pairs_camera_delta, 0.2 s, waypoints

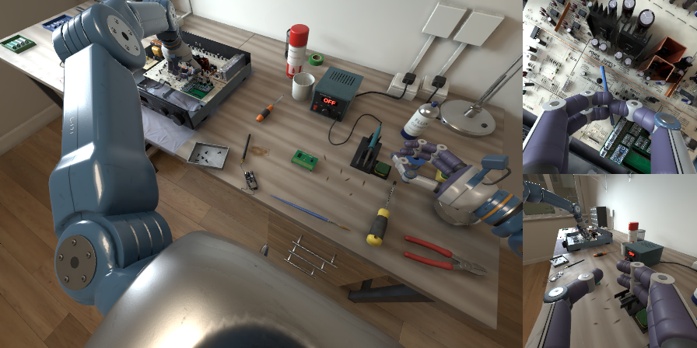R 301 -42 451, -56 -60 57, 82 -49 29, 19, tips 0 -18 145, 12 17 147, -12 18 147. L -276 -371 810, -1 25 97, 100 6 -1, 0, tips 0 8 129, 12 -4 130, -12 -7 130. Camera 548, -1 -52 -86

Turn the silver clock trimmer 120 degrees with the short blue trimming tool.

R: position x=+0 y=+0 z=+0 rotation rx=+0.0 ry=+0.0 rz=+0.1 grip=+1 thumb thumb_x=+0 thumb_y=-1 thumb_z=+0 index index_x=+0 index_y=+1 index_z=-1 middle middle_x=+0 middle_y=+1 middle_z=+0 | L: position x=+3 y=-3 z=-2 rotation rx=-0.1 ry=+0.0 rz=+0.0 thumb thumb_x=+0 thumb_y=-2 thumb_z=-1 index index_x=+0 index_y=-1 index_z=+0 middle middle_x=+0 middle_y=+3 middle_z=-1
